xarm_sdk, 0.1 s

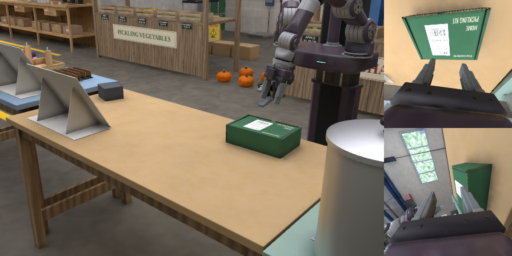R 443 -29 152, 97 14 -21, -21 -3 -98, 60. L 566 109 205, 24 -11 -96, 12 99 -8, 60. Base. Camera 1787 1015 662, -62 -69 -36, -74 67 0
right.set_servo_cartesian([443.3, -28.6, 151.7, -102.0, 0.2, -81.5])
right.set_gripper_position(540)
left.set_servo_cartesian([565.8, 109.0, 204.9, -175.1, 14.7, 174.5])
left.set_gripper_position(545)
base.move(0.0, 0.0, 0.0)

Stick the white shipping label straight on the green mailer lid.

finish()
